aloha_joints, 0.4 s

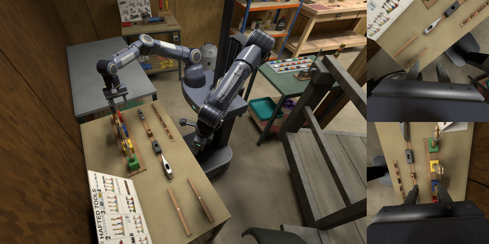R joints -8 67 48 43 -55 91 -51, 611 12 1086, 0 9 -100, 100 0 0, 49. L joints 46 7 15 101 -10 59 -74, 375 428 1083, 12 -12 -98, -71 -71 0, 43. Torso joints 592. Base. Camera 622 800 1746, -30 -60 -74, -89 45 -1
[0.808, 0.127, 0.262, 1.766, -0.182, 1.032, -1.284, 0.39, -0.141, 1.164, 0.830, 0.757, -0.956, 1.592, -0.882, 0.44, 0.592, 0.000, 0.000, 0.000]

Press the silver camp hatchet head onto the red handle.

[0.808, 0.127, 0.262, 1.767, -0.182, 1.031, -1.284, 0.39, -0.173, 1.243, 0.815, 0.908, -0.944, 1.393, -0.717, 0.44, 0.592, 0.000, 0.000, 0.000]
